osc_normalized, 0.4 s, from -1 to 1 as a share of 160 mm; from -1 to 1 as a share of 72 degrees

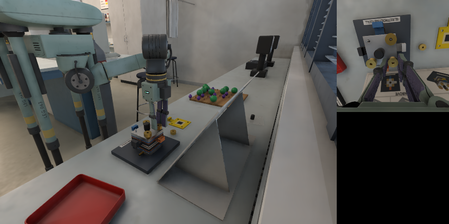R 634 25 112, 0 0 -100, 10 100 0, 25. Base. Camera 953 -372 386, -52 75 -42, 82 57 -1

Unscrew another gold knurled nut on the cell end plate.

[0.000, 0.000, 0.000, 0.003, 0.003, 0.711, 0.66, 0.000, 0.000, 0.000]
